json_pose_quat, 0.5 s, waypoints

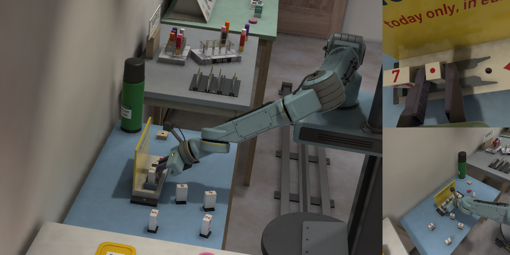R 566 472 73, 82 3 -57, 3 -100 0, 20. Camera 281 2031 1053, 11 -88 -47, -98 -18 9
{"arm": {"position": [0.566, 0.472, 0.073], "rotation": [0.008, -0.886, -0.013, -0.464], "gripper": 0.020}}

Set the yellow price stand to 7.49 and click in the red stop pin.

{"arm": {"position": [0.531, 0.477, 0.096], "rotation": [0.052, -0.881, -0.094, -0.462]}}
